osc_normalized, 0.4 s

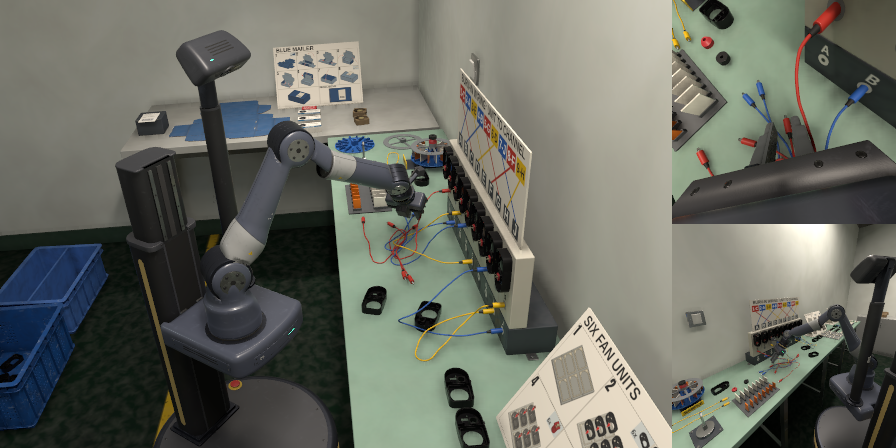R 301 566 58, -6 59 -80, 99 10 0, 23. Base. Camera 1049 -874 956, -51 70 -49, 83 56 -6

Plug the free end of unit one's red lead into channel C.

[0.018, 0.038, -0.138, -0.263, -0.028, 0.027, 0.59, 0.000, 0.000, 0.000]
